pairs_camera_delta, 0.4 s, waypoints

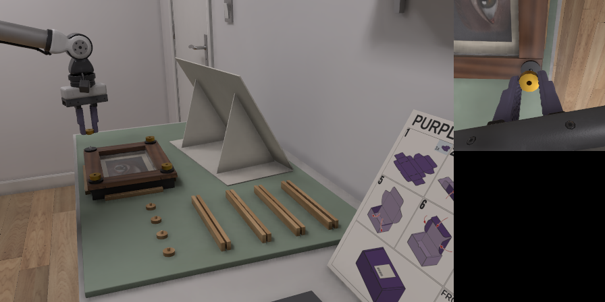R -379 -60 1279, 3 95 32, -84 20 -51, 23. Base. Camera 456, -4 -95 -32

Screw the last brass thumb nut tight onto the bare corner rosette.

position x=-2 y=+8 z=+6 rotation rx=+0.1 ry=+0.1 rz=-0.1 grip=-23 | base forward=+0 left=+0 turn_left=+0.0
